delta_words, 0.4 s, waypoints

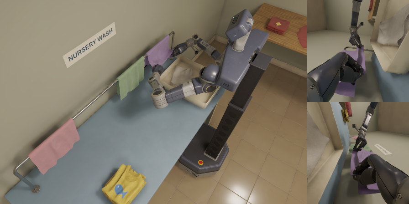R 201 1258 1494, -78 63 3, -35 -39 -85, 0, tips 14 37 125, 23 48 125, 5 48 126, -10 43 56, -22 41 51. L 60 1257 1297, -29 62 73, -69 39 -61, 0, tips 16 -41 124, 25 -47 125, 3 -46 125, -10 -43 56, -22 -42 51. Base. Camera 2218, 2 79 61, 100 -3 0

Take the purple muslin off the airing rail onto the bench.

R right 2 up 2 near 2 tipaway 0t503520492i497491496m500490494r500500500l501499501 L right 3 up 2 near 3 tipright 1 open 1t500483494i496508496m502508496r500500500l500500500 B500500500
